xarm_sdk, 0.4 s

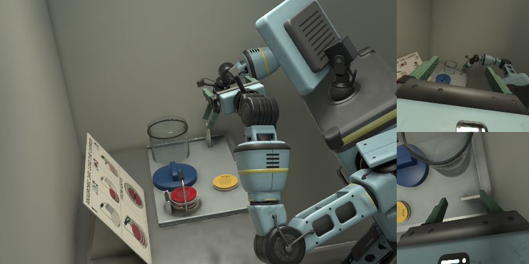R 470 -574 121, 46 5 -89, 11 -99 0, 76. L 426 19 512, 26 -96 -7, -96 -27 7, 110. Base. Camera 526 1376 1098, -1 -89 -46, -99 6 -10
right.set_servo_cartesian([469.9, -574.3, 120.7, 179.9, -27.6, 6.1])
right.set_gripper_position(585)
left.set_servo_cartesian([426.4, 18.7, 511.9, 134.7, -84.4, -29.4])
left.set_gripper_position(850)
base.move(0.0, 0.0, 0.0)

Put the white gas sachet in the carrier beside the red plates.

right.set_servo_cartesian([468.8, -600.8, 116.4, 179.6, -27.5, 6.2])
left.set_servo_cartesian([426.5, 18.6, 511.9, 134.7, -84.4, -29.4])
base.move(-0.2, 0.1, 0.0)
